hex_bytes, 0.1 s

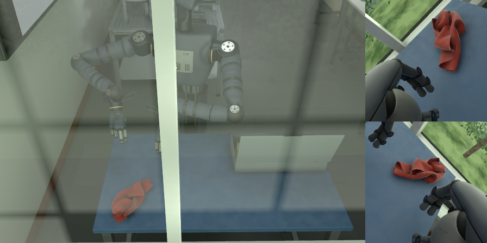R -300 1117 1355, 0 100 0, 19 0 -98, 37, tips 15 22 124, 23 74 126, 6 73 125, -10 40 66, -21 39 59. L -119 1144 1297, 0 100 1, 16 -1 99, 26, tips 15 -26 124, 24 -66 125, 6 -68 125, -10 -40 66, -22 -40 59. Base. Camera 1272, -1 60 80, 100 2 0

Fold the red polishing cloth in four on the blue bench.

7C98038018018007EB94A8008008008008008008008008008008008008008008008567768537FC80272DC418008008008008147F88008137F8800800800800800800800800800
